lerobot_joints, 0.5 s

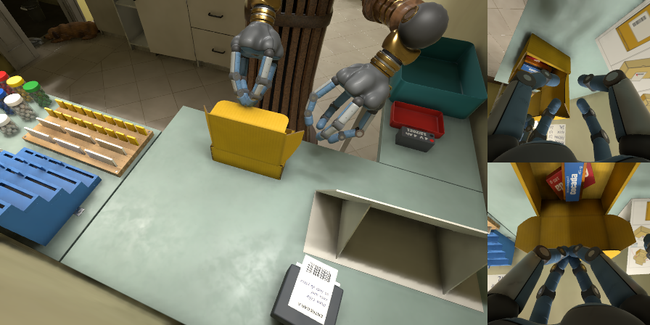R joints -39 -15 7 121 -25 -74 0, 559 -100 1027, 66 -10 -75, 65 57 50, 2, tips 0 -11 179, 11 0 181, 0 11 180, -12 0 180. L joints 2 -2 -2 106 30 -86 -103, 602 100 987, 29 -50 -82, 33 85 -41, 54, tips 0 37 179, 37 0 179, 0 -36 179, -36 0 179. Torso joints 628. Base. Camera 1066 -52 1463, -57 -6 -82, -12 99 1
{"right_j1.pos": -39.3, "right_j2.pos": -14.7, "right_j3.pos": 7.5, "right_j4.pos": 120.9, "right_j5.pos": -25.1, "right_j6.pos": -74.0, "right_j7.pos": -0.2, "right_grip.pos": 1, "right_thumb_x.pos": 0.0, "right_thumb_y.pos": -10.9, "right_thumb_z.pos": 179.4, "right_index_x.pos": 11.1, "right_index_y.pos": -0.1, "right_index_z.pos": 180.6, "right_middle_x.pos": -0.1, "right_middle_y.pos": 10.7, "right_middle_z.pos": 180.2, "right_ring_x.pos": -11.5, "right_ring_y.pos": -0.1, "right_ring_z.pos": 179.6, "left_j1.pos": 2.2, "left_j2.pos": -1.6, "left_j3.pos": -2.1, "left_j4.pos": 106.0, "left_j5.pos": 30.0, "left_j6.pos": -85.7, "left_j7.pos": -102.7, "left_grip.pos": 27, "left_thumb_x.pos": 0.0, "left_thumb_y.pos": 36.9, "left_thumb_z.pos": 179.0, "left_index_x.pos": 36.8, "left_index_y.pos": 0.3, "left_index_z.pos": 178.9, "left_middle_x.pos": 0.2, "left_middle_y.pos": -36.3, "left_middle_z.pos": 178.7, "left_ring_x.pos": -36.4, "left_ring_y.pos": 0.2, "left_ring_z.pos": 179.1, "t1.pos": 627.6, "forward.pos": 0.0, "left.pos": 0.0, "turn_left.pos": 0.0}

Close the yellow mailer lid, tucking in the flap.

{"right_j1.pos": -34.2, "right_j2.pos": -4.2, "right_j3.pos": 12.7, "right_j4.pos": 127.1, "right_j5.pos": -11.1, "right_j6.pos": -99.0, "right_j7.pos": -15.2, "right_grip.pos": 0, "right_thumb_x.pos": 0.0, "right_thumb_y.pos": -7.1, "right_thumb_z.pos": 176.4, "right_index_x.pos": 2.4, "right_index_y.pos": -0.6, "right_index_z.pos": 175.8, "right_middle_x.pos": -1.0, "right_middle_y.pos": 3.7, "right_middle_z.pos": 176.2, "right_ring_x.pos": -4.4, "right_ring_y.pos": -1.0, "right_ring_z.pos": 176.7, "left_j1.pos": 2.2, "left_j2.pos": -1.8, "left_j3.pos": -2.1, "left_j4.pos": 106.2, "left_j5.pos": 30.0, "left_j6.pos": -85.7, "left_j7.pos": -102.6, "left_grip.pos": 27, "left_thumb_x.pos": 0.0, "left_thumb_y.pos": 37.3, "left_thumb_z.pos": 178.9, "left_index_x.pos": 36.9, "left_index_y.pos": 0.3, "left_index_z.pos": 178.8, "left_middle_x.pos": 0.2, "left_middle_y.pos": -36.9, "left_middle_z.pos": 178.7, "left_ring_x.pos": -36.3, "left_ring_y.pos": 0.2, "left_ring_z.pos": 179.1, "t1.pos": 627.5, "forward.pos": 0.0, "left.pos": 0.1, "turn_left.pos": 0.0}
